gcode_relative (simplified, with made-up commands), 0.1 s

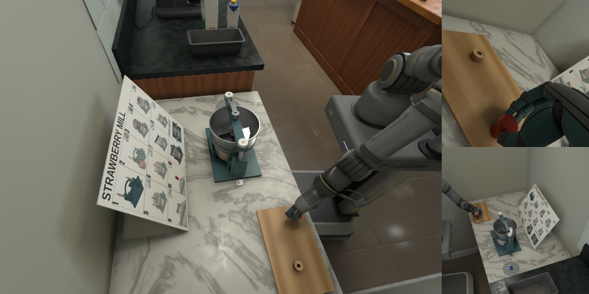R 358 315 43, 0 0 -100, 91 42 0, 20, tips 12 22 105, 20 55 105, 5 55 105. Base. Camera 606 534 666, -2 -60 -80, -100 0 3

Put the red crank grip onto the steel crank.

G91 G1 X2.2 Y-4.7 Z7.3 A0.0 B0.0 C0.0 S5.0
